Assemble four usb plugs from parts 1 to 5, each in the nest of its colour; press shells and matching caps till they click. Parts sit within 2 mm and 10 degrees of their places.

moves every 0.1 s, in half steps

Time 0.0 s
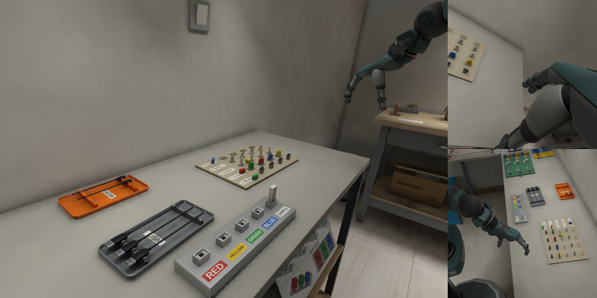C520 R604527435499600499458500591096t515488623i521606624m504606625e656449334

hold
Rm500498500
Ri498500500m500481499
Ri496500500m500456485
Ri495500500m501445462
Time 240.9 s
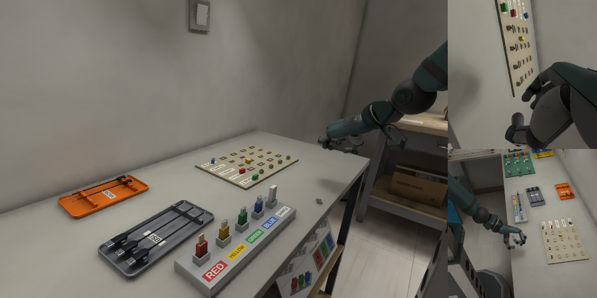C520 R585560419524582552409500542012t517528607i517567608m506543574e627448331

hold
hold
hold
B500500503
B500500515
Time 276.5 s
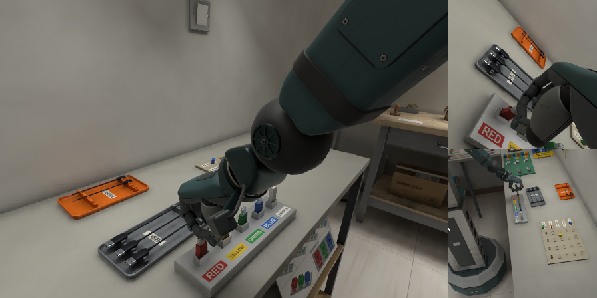C520 R495567331502599511428494569000t518540606i520549607m507545564e556452261

Rt503520486
hold
R499500502
hold
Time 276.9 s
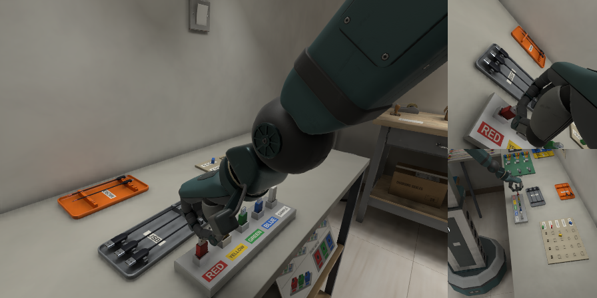C520 R495567331502599511428494569000t517540606i520550607m507545563e556452261

hold
hold
Rt503519487i504484487m500500499
Rt502515490i503488491m500501497
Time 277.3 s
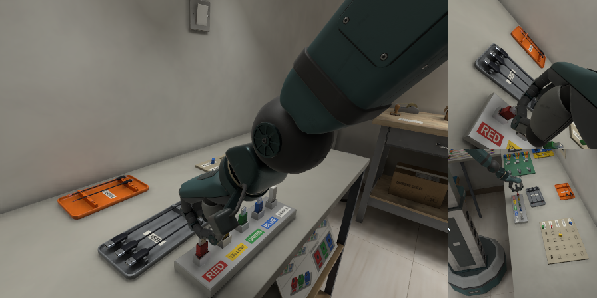C520 R495567331502599511428494569000t517540606i520550607m507545563e556452261

Rt501510493i502492494
Rt501506496i501496497m500501497
R500492500t501504496i501498497m500499500
R500480500t500497499i500506500m500499505
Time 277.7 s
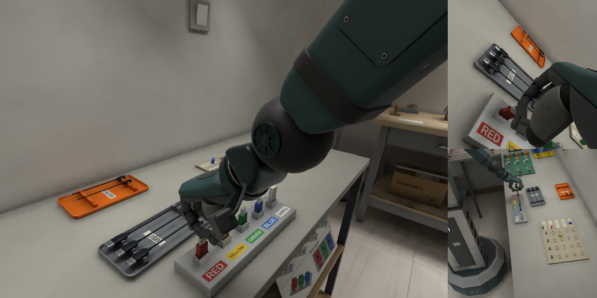C520 R495566331502599511428494569000t518540606i520550607m507546559e557452261

R500472500t500489500i499514501m499498509
R500470500t500486503i499516502m499499509
R500478500t500490502i498511501
Rt500496500i499504500m500500506
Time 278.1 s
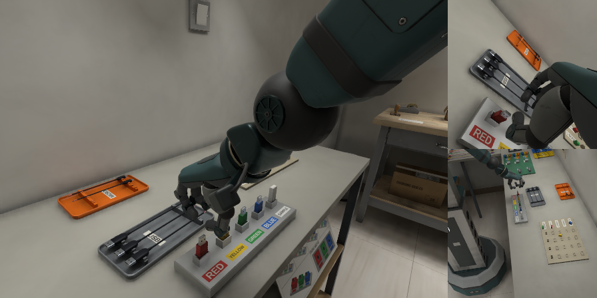C520 R495561331502599511428494569012t518528607i519566608m506544569e559451258

R500498500t500500499i499500500m500499505
hold
Rt500501500i500499500
Rt500500501i500500502
Rt500494509i498508510
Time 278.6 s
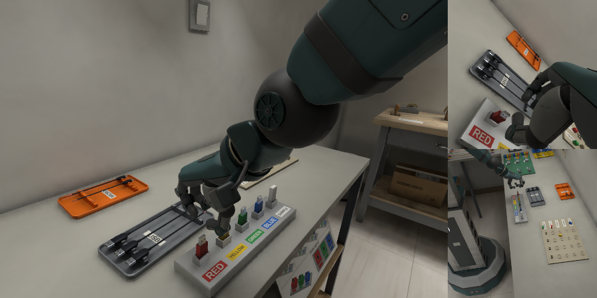C520 R495560331502599511428494569012t518528607i518567610m506543574e559451258

Rt500480517i497524517
Rt499468516i498532513
Rt500468508i500526505
Rt499480501i501516499
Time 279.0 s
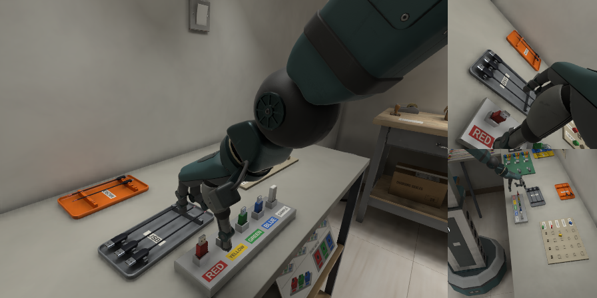C520 R495561331502599511428494569064t517493625i515602625m506543574e559451258

Rt498490498
hold
hold
R494484505t499512501i499488501
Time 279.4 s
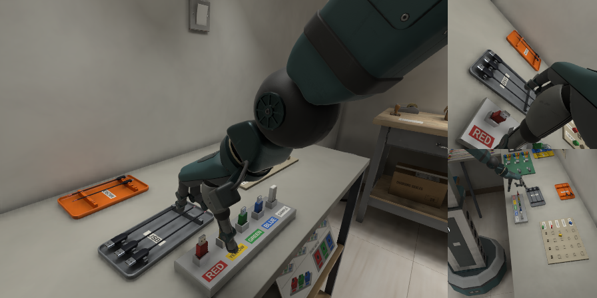C520 R495560331502599511428494569071t515488623i516604624m506543574e559451258

R483470514t500512501
R460476534499496497500t500514501i500487501
R435492553t500512500i500489500
R418500566499496497500t500512500i500489500
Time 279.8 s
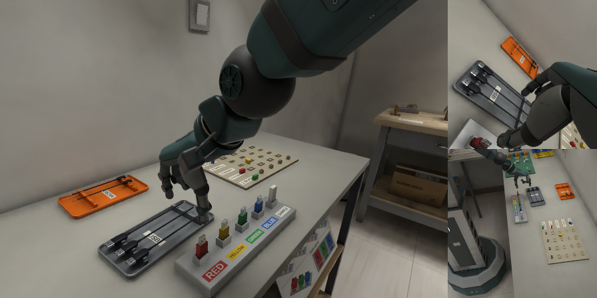C520 R485556340503599510426496568044t515506625i515586626m506543574e555453262

R415500570499494497500t500512500i500490500
R415500570t500511500i500489500
R414500572500496500500t500510500i500488500
R413500571501496498500t500509500i500487500
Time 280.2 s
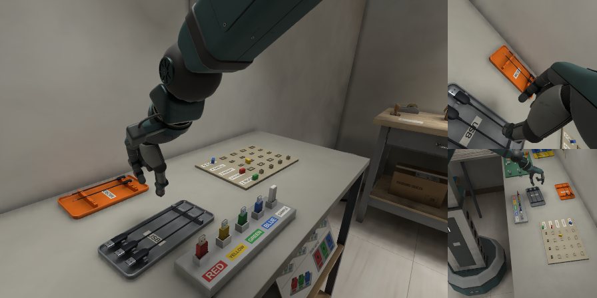C520 R467556355505599509424498565024t515519625i515572626m506543574e543462275

R413500569501496498500t500509500i500494500
R416500568501496498500t500505500i500497500
R420500567t500508498i501488497m500500499
R431500558500498500500t500504500i500497500m500501500
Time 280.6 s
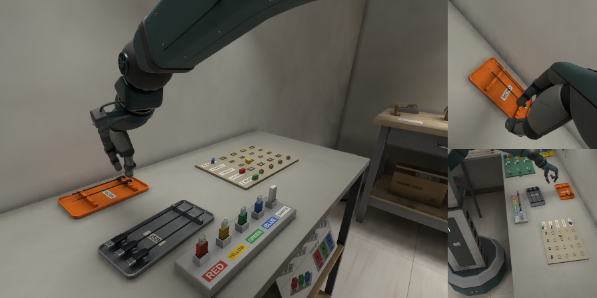C520 R449556370507599508422500563010t515528624i516562625m506543574e530478287

R446500544500498500500t501511497i502488497m500500499
R470500522t500500501i500503501m500500501
R489500507i499504501
hold
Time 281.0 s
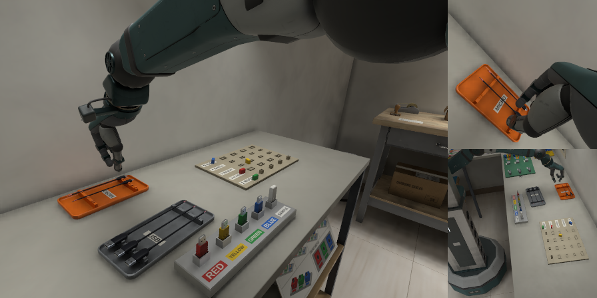C520 R444556374507599508422500562009t515530624i516563625m506543574e525488292

hold
hold
B494500500
B484500501
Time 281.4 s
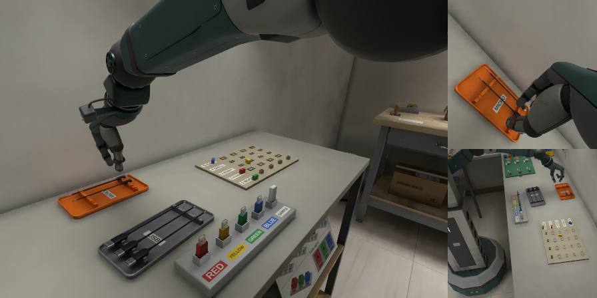C520 R445556375507599508422500562010t515529625i515565626m506543575e526488292

B472500501
B462500502
B453500502
B445500503
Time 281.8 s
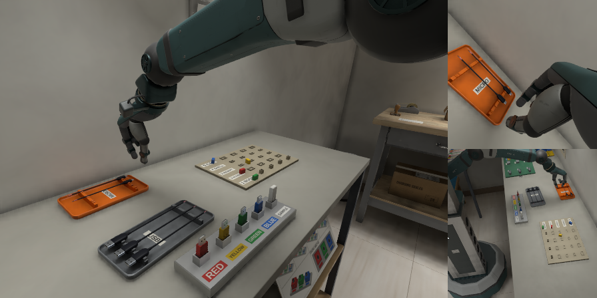C520 R456556388507599508422500562010t515529625i515565626m506543575e535487304

B439500503
B435500503
B433500503
B433500503
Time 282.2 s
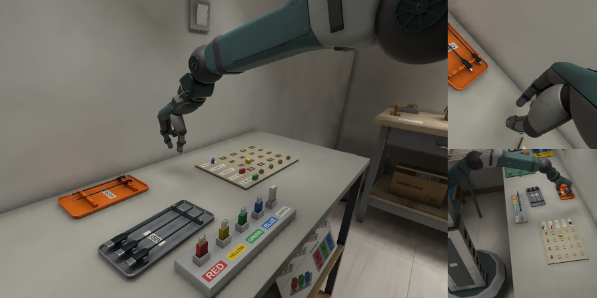C520 R471556406507599508421500562010t515529625i515565626m506543575e553487324

B436500503
B440500502
B446500502
B454500502
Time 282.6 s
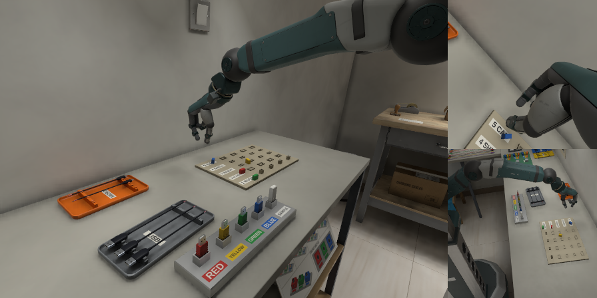C520 R489556427506599508421500561010t515529625i515565626m506543575e570487344

B463500502
B474500501
B485500501
hold
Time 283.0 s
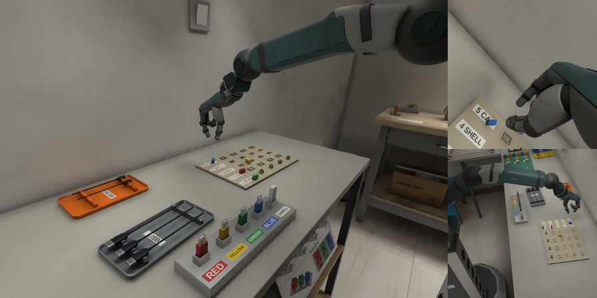C520 R494556434506599508420500561010t515529625i515565626m506543575e577487353

hold
hold
hold
R503524503 B500500500
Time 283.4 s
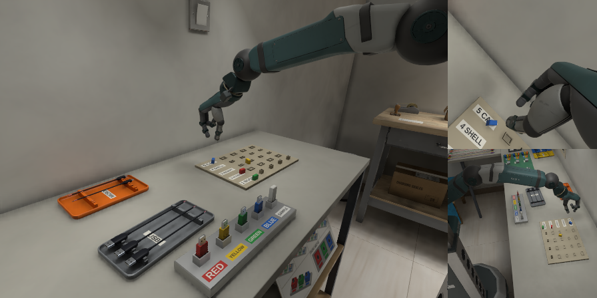C520 R494557433506599508420500561010t515529625i515565626m506543575e577487353

R505550506
R506562506500502500500
R508560507
R505552504
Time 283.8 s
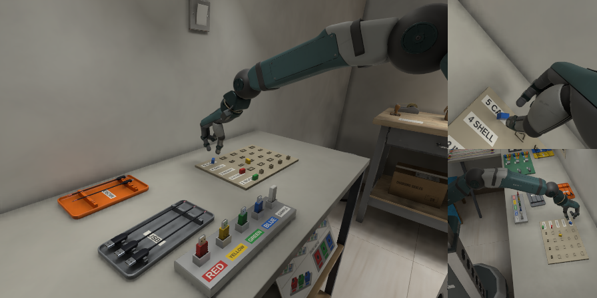C520 R495569435507599508421500561010t515529625i515565626m506543575e576491355

R503544503
R502532501
R502522501
R500512500
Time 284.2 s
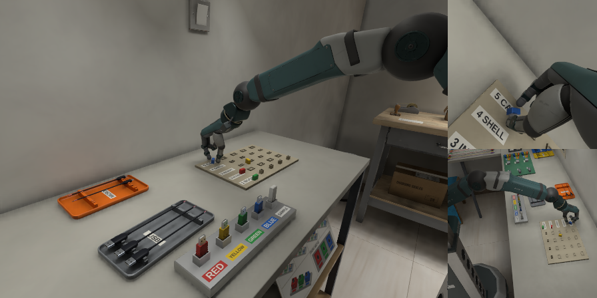C520 R496576435507599508421500561010t515529625i515565626m506543575e575494356

hold
hold
hold
Rt500506500i501494500
hold
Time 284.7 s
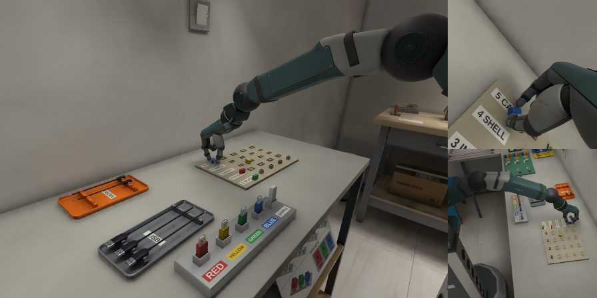C520 R496576435507599508421500561009t515530625i515564626m506543575e575494356

Rt500506500i501494500
Rt500504499i500496499m500500499
Rt501508498i501492498m500500497
Rt500502499i500497499m500500499
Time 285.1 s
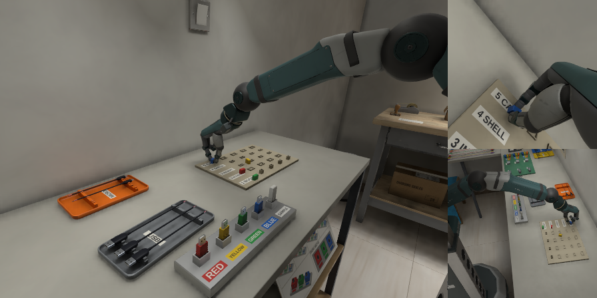C520 R496576435507599508421500561000t516536624i516557625m506543573e575494356

Rt500505498i501494498m500500498
Rt500506498i501494498m500500497
hold
Rm500500497
Rm500500497
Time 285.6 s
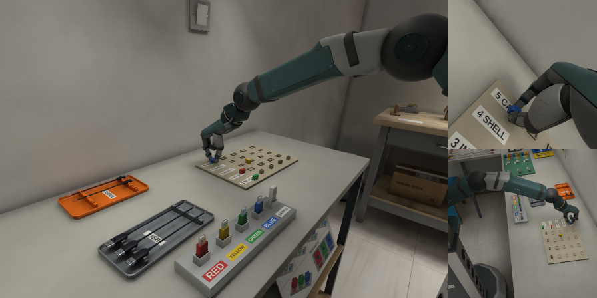C520 R496576435507599508421500561000t516536624i516556625m506544570e575494356

R500498500m500500497
hold
Rm500500497
hold
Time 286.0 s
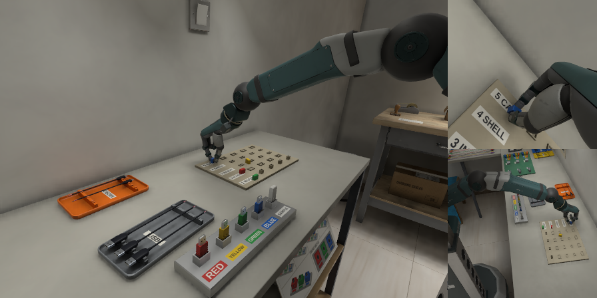C520 R495576435507599508421500561000t516536624i516556625m506544566e575494356

hold
R500496500
R500492500
R500478500
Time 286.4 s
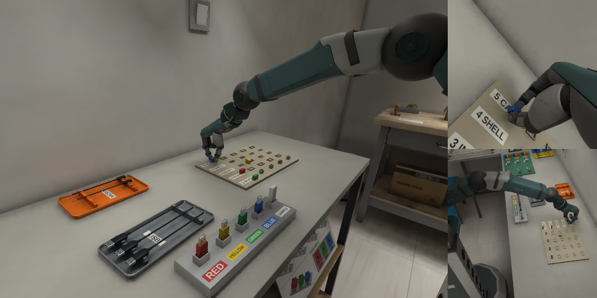C520 R495575435507599508421500561000t516536624i516556625m506544565e575494356

R501458498
R508436494
R522420484
R541428469500502500500
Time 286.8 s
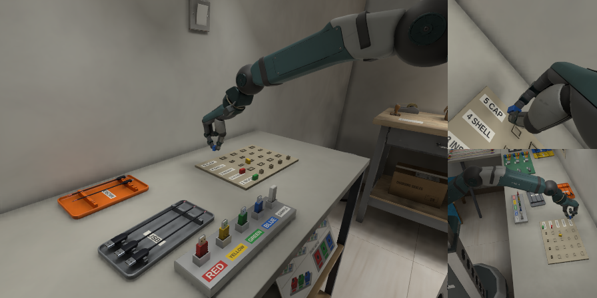C520 R497563433506599508421500561000t516536624i516556625m506544565e578486353

R563452453
R577476443500504500500
R583492438
R585500437500504500500
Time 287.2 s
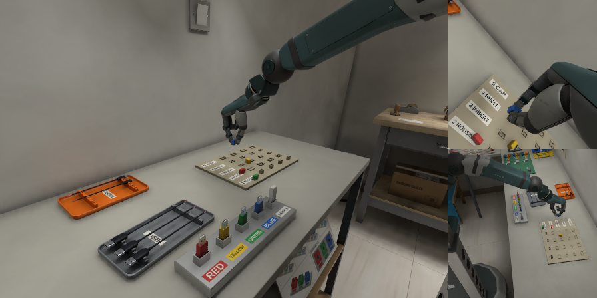C520 R513556422506599509422499563000t516536624i516557625m506544565e590469343

R585502437500504500500
R585500437500504500500
R584500439500504500500
R584500439500504500500
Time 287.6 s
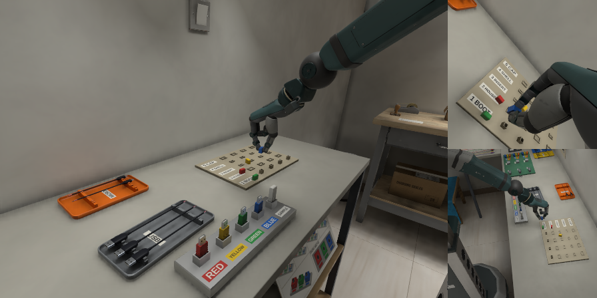C520 R531556408505599510424497565000t516536624i516556625m506544565e602457331

R582502440498504499500
R574502446498504499500
R560500456500504500500
R541500471
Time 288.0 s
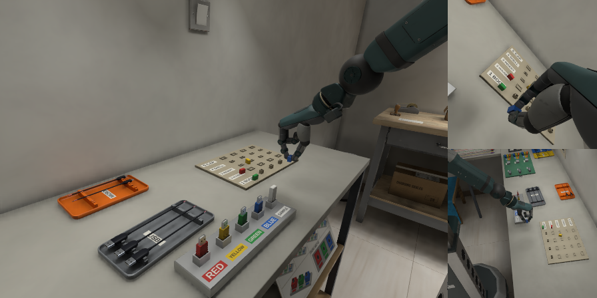C520 R545556397505599510426497567000t516536624i516556625m506544565e612451320

R519500487
hold
hold
hold
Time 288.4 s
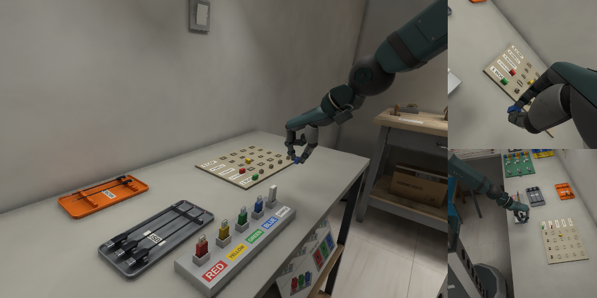C520 R549556395505599510427497568000t516536624i516556625m506544565e614450319

B503500500
B514500499
B528500497
B542500496
